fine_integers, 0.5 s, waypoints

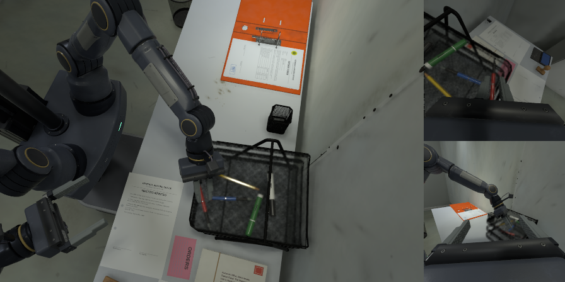R 336 -242 391, 68 73 -7, 73 -66 18, 110. L 563 -151 239, 20 -63 -75, -87 -46 16, 20. Camera 623 -267 971, -10 36 -93, 97 22 -1
33641,-24241,39061,-17810,-9750,-17964,11000,56316,-15079,23935,22241,-12542,7033,2038

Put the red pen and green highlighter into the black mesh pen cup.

33663,-24235,39056,-17804,-9762,-17971,11000,56180,-15053,23999,22234,-12543,7038,1738
